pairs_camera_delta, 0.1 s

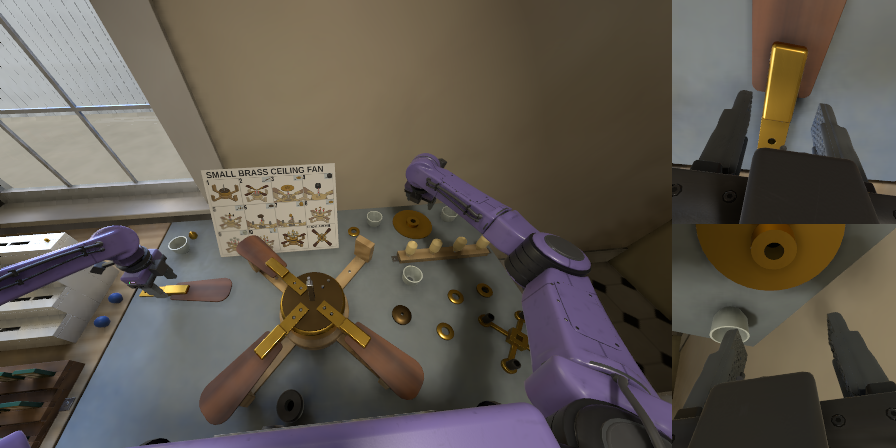R 304 -84 808, 31 31 90, -77 -47 42, 69. L -512 183 674, 0 67 74, 3 74 -67, 52. Base. Camera 675, 0 -67 -75

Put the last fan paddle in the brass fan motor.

R: position x=+0 y=+0 z=+0 | L: position x=+12 y=+14 z=+17 rotation rx=+0.1 ry=+0.0 rz=-0.2 | base forward=+0 left=+0 turn_left=+0.0
